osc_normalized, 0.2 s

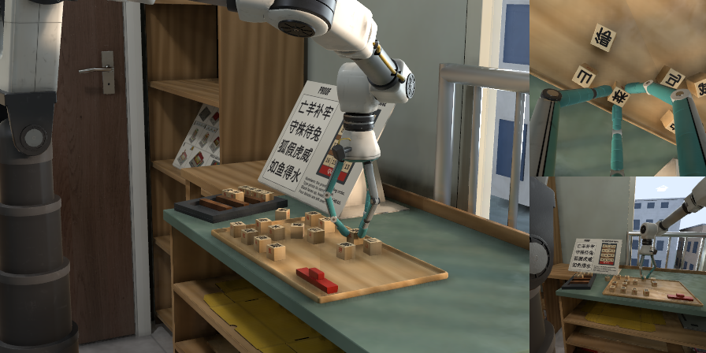R 569 -280 815, 0 -1 -100, 9 100 -1, 24, tips 0 -16 198, 18 9 200, -18 9 200. Base. Camera -399 -1488 1267, 52 83 -22, 85 -53 0

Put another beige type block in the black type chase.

[0.004, 0.003, 0.132, 0.000, 0.000, 0.000, 0.89, 0.000, 0.000, 0.000, -0.007, 0.000, -0.005, 0.000, 0.000, 0.000, 0.000, 0.000, 0.000]
